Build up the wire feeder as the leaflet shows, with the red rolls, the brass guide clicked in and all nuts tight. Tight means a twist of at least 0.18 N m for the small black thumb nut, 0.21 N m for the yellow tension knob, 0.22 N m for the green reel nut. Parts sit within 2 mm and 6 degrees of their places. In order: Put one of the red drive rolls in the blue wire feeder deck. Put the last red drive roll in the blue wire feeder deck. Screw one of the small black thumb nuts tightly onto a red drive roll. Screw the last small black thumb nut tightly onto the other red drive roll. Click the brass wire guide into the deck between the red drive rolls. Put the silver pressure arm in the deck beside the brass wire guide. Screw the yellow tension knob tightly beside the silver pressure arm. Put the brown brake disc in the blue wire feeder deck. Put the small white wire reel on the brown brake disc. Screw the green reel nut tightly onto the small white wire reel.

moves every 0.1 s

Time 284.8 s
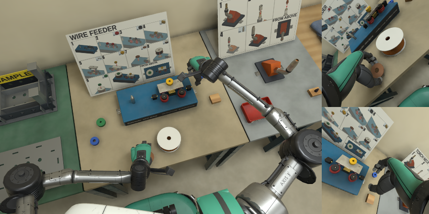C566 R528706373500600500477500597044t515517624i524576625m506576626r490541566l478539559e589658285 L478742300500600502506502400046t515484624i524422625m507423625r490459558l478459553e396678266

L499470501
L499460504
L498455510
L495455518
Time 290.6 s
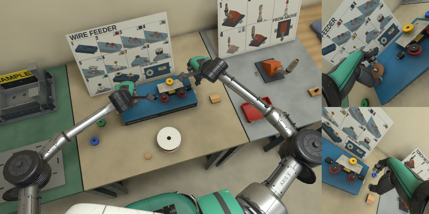C566 R528705373500600500477500597044t515517624i524576625m506576626r490541566l478539559e589658285 L461725359500600502507502400046t515483625i524422625m507422626r490459561l478460555e403666273

L500506500
L500506500i499504500r500499498l501499498
L500505500
L500505500
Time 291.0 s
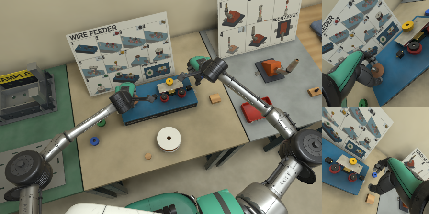C566 R528706373500600500477500597044t515517624i524576625m506576626r490541566l478539559e589658285 L461728359500600502507502400046t515484625i524422625m506423626r490458559l479459553e404667273

L500505499
L500505499
L500505499
L500506500
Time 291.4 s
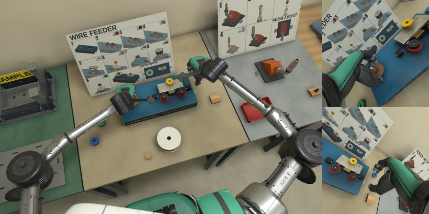C566 R528706373500600500477500597044t515517624i524576625m506576626r490541566l478539559e589658285 L461730359500600502507502400046t515484625i524422626m506423626r490458559l479459553e404668273

L500506500
L500506499
L500505499
L500504500
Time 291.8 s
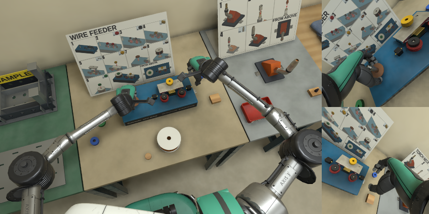C566 R528706373500600500477500597044t515517624i524576625m506576626r490541566l478539559e589658285 L461732359500600502507502400046t515483625i524422626m506423626r490458559l479459553e404669273

L500502500
L500499499
hold
L500500500
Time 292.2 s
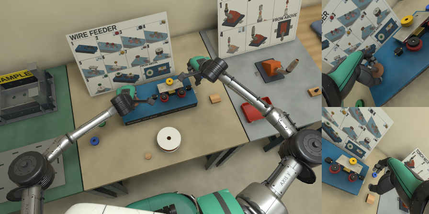C566 R528706373500600500477500597044t515517624i524576625m506576626r490541566l478539559e589658285 L461732359500600502507502400046t515483625i524422626m506422626r490458559l479459553e404669273

hold
hold
hold
Rt500495500i500506500m500505500 L500499500t500497500i500502500m500502500
Rt500490500i500511500m500511500 Lt500499500i500501500m500501500
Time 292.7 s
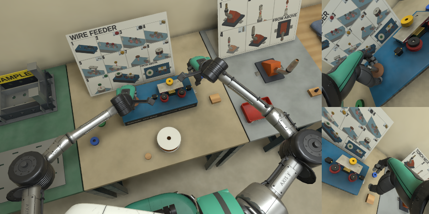C566 R528706373500600500477500597046t515516624i524577625m506577626r490541566l478539559e589658285 L461732359500600502507502400046t515484625i524422626m506422626r490458559l479459553e404669273

Rt500485500i500516500m500516500 Lt500501500i500499500m500499500
Rt500483500i500517500m500517500 L500497500t500501500i500498500m500498500
Rt501484500i500515500m500518499 L500486500t500502500i500497500m500497500
R499500498t500485499i500510500m500515500 L499473500t500503500i500497500m500497500
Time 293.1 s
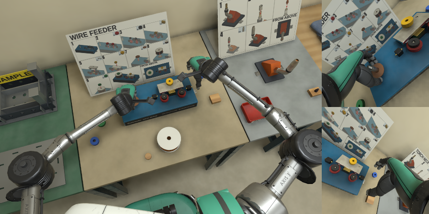C566 R528706373500600500477500597080t515500624i524595625m506595626r490541566l478539559e589658285 L461731359500600502507502400049t515485625i524420626m507421626r490458559l479459553e404668273

R493503489501499498500 L497457499501500500500t500508500i500493500m500493500r500500502l500501502
R486508477503497494500i500505499 L494444497502500500500i500495500r500501504l500500503
R476515461505495489500 L488439494504500500500r500501504l500502505
R467519448507492485500 L479442491507500501500r500501504
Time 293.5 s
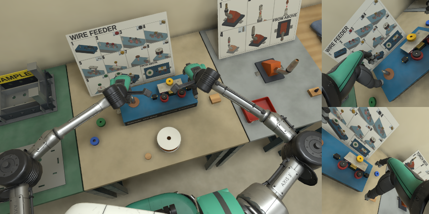C566 R523709364508600504473498596096t515488623i524606624m506607626r490541566l478539559e590659283 L459709358500600506507506400063t515492625i524414626m507414626r490459562l479460556e398658272

R463521442508490481500 L469447487508500501500r500501503l500501503
R462522441508489479500 L462452484509500500500r500501503
R461523441509489478500e474518523 L455459482509500500500
R462523441509489479500 L451465481509500501500
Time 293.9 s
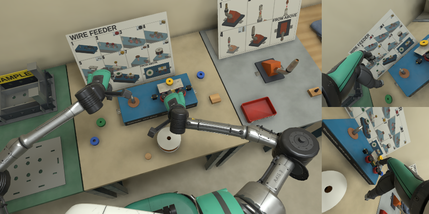C566 R508718340535592520458496590096t515488623i524606624m506607626r490541566l478539559e584665289 L444688352499598519507519402064t515493625i524414626m507413626r490460566l478461559e381651262

R463524442509490480500 L449468480509500501500l501500501
R465526444508491481500 L449469479509500501500
R472526454506493486500 L450470480508500501500
R480524467504496491500e462522509 L453472481507500500500
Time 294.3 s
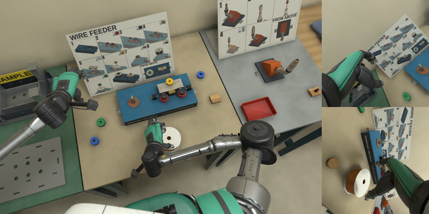C566 R495729318553577536446499584096t515488623i524606624m506607626r490541566l478539559e565678298 L423675344498595532507532406064t515493625i524414626m507413626r490460566l479461560e366648245

R490517482502498495500e478511505 L463478485505500500500
R497509494 L476485490503500500500
R500504500 L489493496
hold
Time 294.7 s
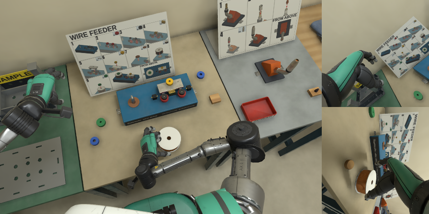C566 R492733313555574538444499583096t515488623i524606624m506607626r490541566l478539559e559681299 L411668339498593537507538408064t515493625i524414626m507413626r490460566l479461560e360648233

R500501500499500500500
R500500500 L500500500
hold
hold
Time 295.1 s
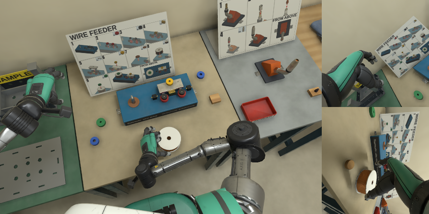C566 R492734313555574537444500583096t515488623i524606624m506607626r490541566l478539559e559681299 L411668339498593537507537407064t515493625i524414626m507413626r490460566l479461560e360647233

R501510499 L500500500
R502520499
R507522502
R514518507
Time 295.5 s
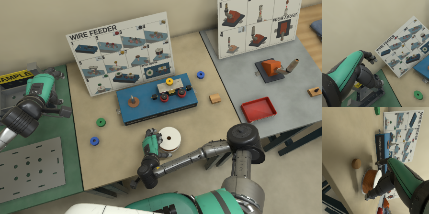C566 R493740313556574537444500583096t515488623i524606624m506607626r490541566l478539559e560683298 L411668339498593537507537407064t515493625i524414626m507413626r490460566l479461560e360648233

R518510510
R518503511
R511500507
hold
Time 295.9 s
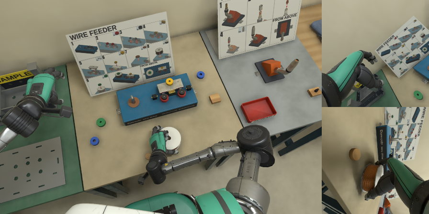C566 R500743317555574537444500583096t515488623i524606624m506607626r490541566l478539559e566681295 L411668339498593537507537407064t515493625i524414626m507413626r490460566l479461560e360647233

hold
Rt500508501m500497499
Rt500513501m500491499
Rt500516501m500488500
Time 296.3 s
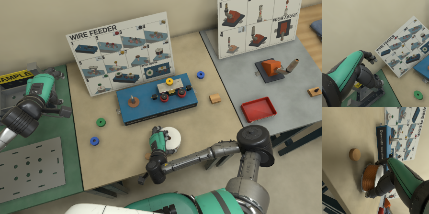C566 R500743317555574537444500583092t515496624i524606624m506601625r490541566l478539559e566681295 L411668339498593537507537407064t515493625i524414626m507413626r490460566l479461560e360648234

Rt500500501m500487500
Rt500499500i500499500m500497500
Rt500517501i499493502m500494500r500500499l501500499
Rt501536499i499486504m500488500r500500497l501500497
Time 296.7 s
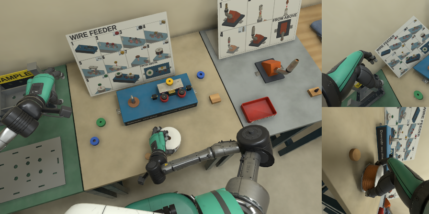C566 R500743317556574537444500583087t516499624i524602625m506598625r490541566l479539559e566681295 L411668339498593537507537407064t515493625i524414626m507413626r490460566l479461560e360648234

Rt501544495i499482504m500482499
Rt500540496m500479499r500500497l501500497
Rt501539495r500500497l501501497
Rm500478498
Rr500500497l500500498
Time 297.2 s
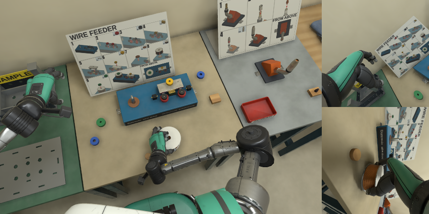C566 R500743317556574537444500583083t516501624i525599626m505598625r491540561l479540554e566681295 L411668339498593537507537407064t515493625i524414626m507413626r490460566l479461560e360648234

Rt500539495r500500497l500500498
R500498501
R500492501i497487502m501478498r499501497l500501498
R500483501
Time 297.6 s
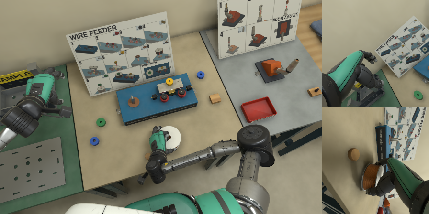C566 R500741318556574537444500583083t517502624i525600626m506599625r490541558l479540552e566681295 L411668340498593537507537407064t515493625i524414626m507413626r490460566l479461560e360648234

R499471501e504487504
R497459502e502483506
R492454506t498538495r500502499l500501499e498483509
R487455512e493485510
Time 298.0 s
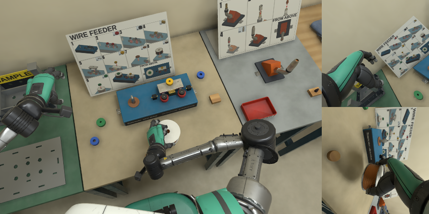C566 R498725320555575537444500583083t517502624i524600626m506599625r490542556l478541551e567675298 L411668339498593537507537407064t515493625i524414626m507413626r490460566l479461560e360647234

R482461519e487487512
R477467525e481488513
R473476528e477491513
R470482531e474493512
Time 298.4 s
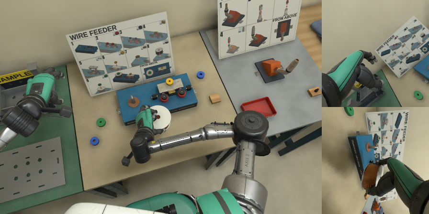C566 R488713331555575537444501583083t517502624i524600626m506599625r490543556l478542551e560670303 L411668340498593537507537407064t515493625i524414626m507413626r490460566l479461560e360648234

R468488533e472494511
R468492534t497538495m502477498
R468494534
R468495534
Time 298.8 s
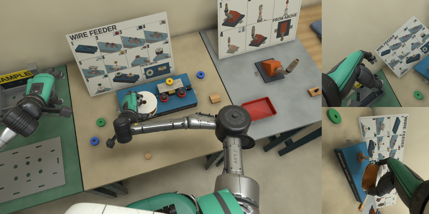C566 R474711345556575536444501583083t516502624i525600626m507599625r490543556l478542551e548669307 L411668340498593537507537407064t515493625i524414626m507413626r490460566l479461560e360648234

R469496533
R471498530
R476499525
R482501518e481497501
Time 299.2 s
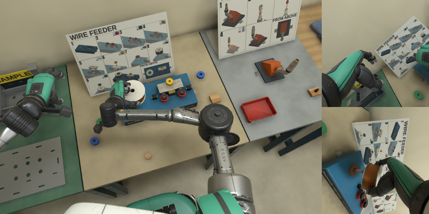C566 R464711356556575536444501583083t516502624i525600626m507599625r490543556l478542551e535669308 L411668340498593537507537407064t515493625i524414626m507413626r490460566l479461560e360648234

R490502511
R496502504
hold
R500499499
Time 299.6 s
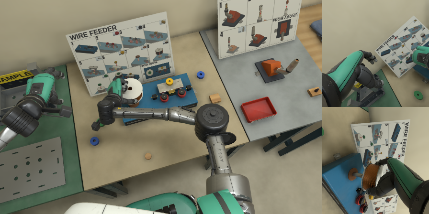C566 R461712359555575537444500583083t516502624i525600626m507599625r490543556l478542551e532668308 L411668340498593537507537407064t515493625i524414626m507413626r490460566l479461560e360648234

hold
R499498499501500500500
hold
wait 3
R501497499
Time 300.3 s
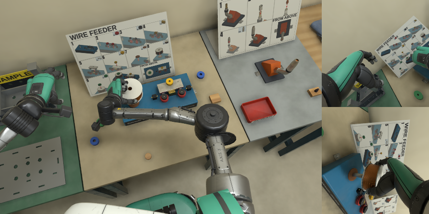C566 R461713359555575537444500583083t516502624i525600626m507599625r490543556l478542551e532668308 L411668340498593537507537407064t515493625i524414626m507413626r490460566l479461560e360648234

hold
hold
hold
R500498498501500499500
R500500497502500498500
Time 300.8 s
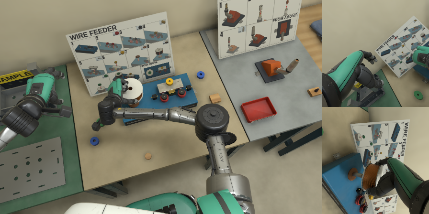C566 R462713359555574538444500583083t516502624i525600626m507599625r490543556l478542551e532668308 L411668340498593537507537407064t515493625i524414626m507413626r490460566l479461560e360648234

R500502496502500497500
R500503496503500497500
R500503496503500497500
R500503496503500497500
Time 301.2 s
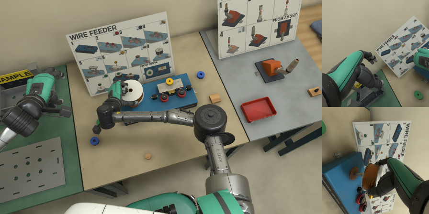C566 R462714359558571540444499583083t516502624i525600626m507599625r490543556l478542551e531669307 L411668340498593537507537407064t515493625i524414626m507413626r490460566l479461560e360648234

R500503497
R500504498501500499500
R499503499
R499503499
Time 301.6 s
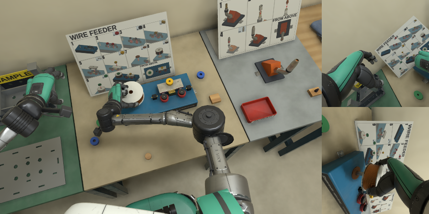C566 R462717358560569541444499583083t516502624i525600626m507599625r490543556l478542551e530670307 L411668340498593537507537407064t515493625i524414626m507413626r490460566l479461560e360648234

R500503499
R500503498i496486502
R500503499
R500503499
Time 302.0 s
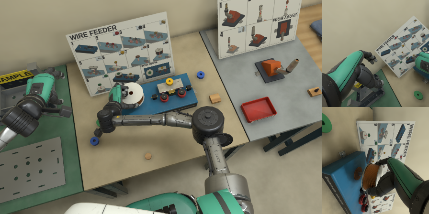C566 R462719358560569541444499583083t516502624i525600626m507599625r490543556l478542551e530671307 L411668340498593537507537407064t515493625i524414626m507413626r490460566l479461560e360648234

R500503499
R501505499
R501504500
R501504499
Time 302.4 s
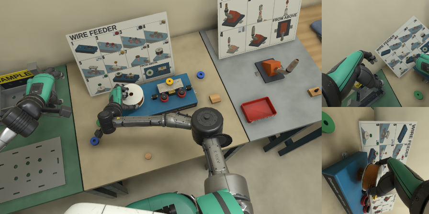C566 R462721358560569541444499583083t516502624i525600626m507599625r490543556l478542551e529672307 L411669340498593537507537407064t515493625i524414626m507413626r490460566l479461560e360648233

R501503499
R501503499
R501503500
R501504500
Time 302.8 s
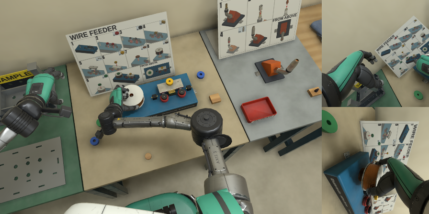C566 R462724358560569541444499583083t516502624i525600626m507600625r490543556l478542551e529673306 L411668340498593537507537407064t515493625i524414626m507413626r490460566l479461560e360648234

R501504499
R501503499
R501503500
R501504500
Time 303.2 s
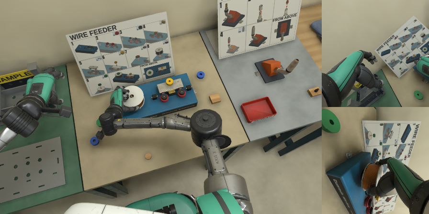C566 R462726358560569541444499583083t516502624i525600626m507600625r490543556l478542551e529675306 L411668340498593537507537407064t515493625i524414626m507413626r490460566l479461560e360648234

R501504499
R501503499
R501503499e499499500
R500504500e499499500
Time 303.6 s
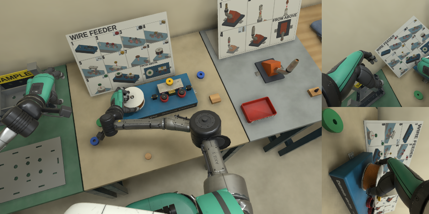C566 R462728358560569541444499583083t516503624i525600626m507600625r490543556l478542551e529675306 L411668340498593537507537407064t515493625i524414626m507413626r490460566l479461560e360648234

R500504500e499500500
R501504499
R501502499
hold
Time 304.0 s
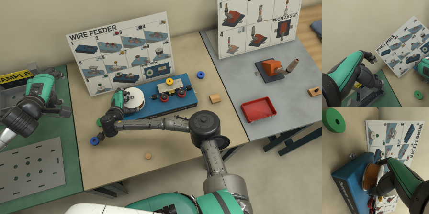C566 R462730358560569541444499583083t514503624i524600626m507600625r490543556l478542551e528675305 L411668339498593537507537407064t515493625i524414626m507413626r490460566l479461560e360648234

Rt501537496i496485503m501475499
R500498500
R501498500
hold
hold
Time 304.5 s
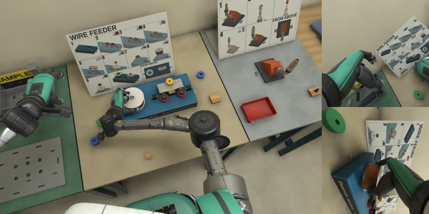C566 R461730358560569541444499583083t515502624i524600626m507600626r490543556l478542551e528675305 L411668340498593537507537407064t515493625i524414626m507413626r490460566l479461560e360648234

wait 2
R502500500t501523499i497491502m501485500
R502499500t500504500i499499500m500497500
Rt500499500i500501500m500501500
R500499499t499498500i500501500m500501500
R491499493t499498500i500501500m500501500
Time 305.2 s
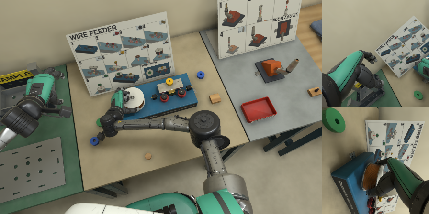C566 R462729358560569541444499583088t515500624i525603625m507602626r490543556l478542551e528675305 L411668340498593537507537407064t515493625i524414626m507413626r490460566l479461560e360648234

R482498486t499498500m500502500
R478498483t500492499i499501499m500504500r500499502l500499502
R480499486t500488498i499502499r500497504l500499503
R487499492i500503499r500498506l501498506
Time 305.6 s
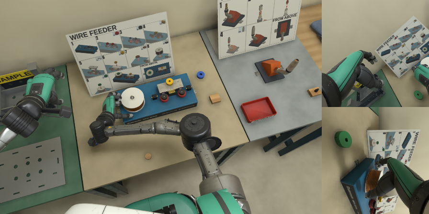C566 R453729352560569541444499583096t515490623i524604625m507606626r490541559l478540553e521677304 L411668339498593537507537407064t515493625i524414626m507413626r490460566l479461560e360648234

Rr500499504l500499504
Rt501499500i500501500
R501500499r500500502l500500502
Rr500500502
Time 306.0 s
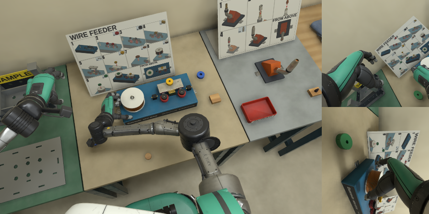C566 R453729351560569541444499583096t515487623i524606624m507606626r490540563l478539557e520677304 L411668340498593537507537407064t515493625i524414626m507413626r490460566l479461560e360648234

Rr500500502
Rr500500502l501500502
Rr500500502
R500500501
Rr500500501
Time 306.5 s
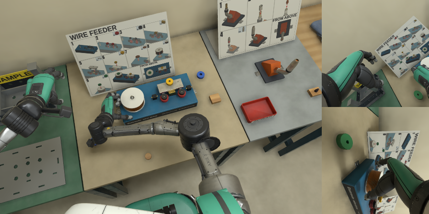C566 R453729351560569541444499583096t515488623i524606624m507606626r490540565l479539559e520677304 L411668339498593537507537407064t515493625i524414626m507413626r490460566l479461560e360648234

hold
R500500500
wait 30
R493498497498500504500t500509502i500497501m500497500 L493492498
R484496494495500508500t500515502i500492501m500492500 L483486495
